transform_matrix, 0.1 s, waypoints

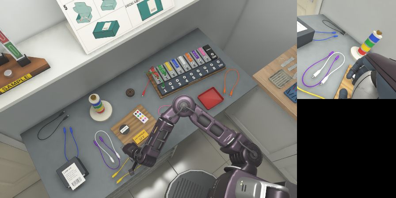R 528 1 177, 7 16 -98, 92 -38 0, 12, tips 14 22 90, 14 57 91, 5 36 62, -8 33 55, -18 32 50. Base. Camera 337 133 1261, 19 -38 -91, -91 -41 -2
matrix: 0.379 0.923 0.066 0.528 0.909 -0.384 0.161 0.001 0.174 -0.001 -0.985 0.177; gripper: 0.012; thumb: 0.014 0.022 0.090; index: 0.014 0.057 0.091; middle: 0.005 0.036 0.062; ring: -0.008 0.033 0.055; little: -0.018 0.032 0.050
base: 0.000 0.000 0.000

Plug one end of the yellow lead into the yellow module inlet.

matrix: 0.371 0.926 0.064 0.528 0.912 -0.377 0.164 0.040 0.176 -0.003 -0.984 0.146; gripper: 0.013; index: 0.014 0.056 0.091; middle: 0.005 0.037 0.062; ring: -0.009 0.033 0.055
